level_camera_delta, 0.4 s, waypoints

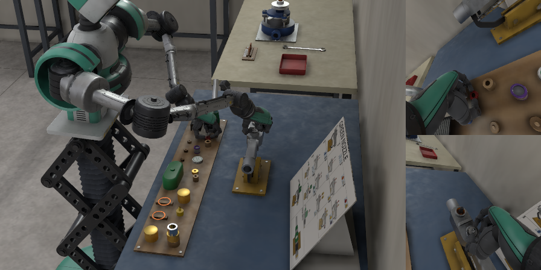R 144 1013 1637, -8 97 22, 90 -2 44, 9, tips 18 29 107, 18 62 108, 7 43 68, -10 41 61, -21 40 55. L -17 1164 1842, 2 100 1, -100 2 -6, 8, tips 18 -30 106, 18 -63 108, 6 -44 69, -10 -40 61, -21 -39 55. Base. Camera 1969, -2 53 85, 100 3 0

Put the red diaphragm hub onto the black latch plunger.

R500500500499500500497t500501499i500496498m500500501r500499500l500500500 L500497500500501500492t500497498i501505498m500500496r500499496l500500497 B500500499
